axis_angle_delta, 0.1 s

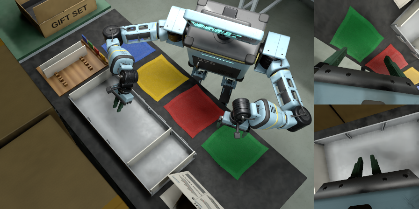R 514 -400 132, 42 -21 -88, -46 -89 -1, 23. L 469 171 207, 0 0 -100, 0 -100 0, 110. Base. Camera 1140 69 1479, -46 -18 -87, -36 93 0

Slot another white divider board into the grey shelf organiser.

right position: -2.2 -4.5 0.0; rotation: -0.41 -0.66 -0.63 0.5
left position: 0.0 0.0 0.0
base: 0.0 0.0 0.0
